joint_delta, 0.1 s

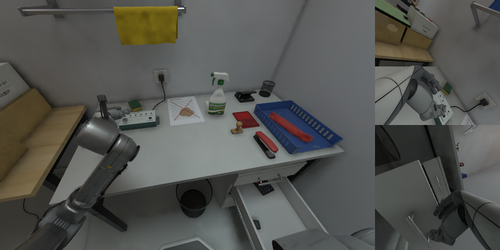R joints -28 51 -83 65 -75 -97 143, 12 -502 438, 38 -60 -70, 87 -2 49, 34, tips 14 26 134, 25 75 135, 7 76 135, -11 76 131. L joints 31 22 -34 133 -14 -102 133, 621 149 950, 79 -49 -37, -45 -87 21, 34, tips 15 -26 134, 25 -76 135, 6 -76 135, -11 -76 131. Torso joints 582. Base. Head -11 43. Camera 133 -18 1286, 72 -14 -68, -20 -98 0

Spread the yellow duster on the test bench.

R484552492587482497472501t500500500i500500500m500500500r500500500 L500500500500501500500499t500501499i500500500 B500500500
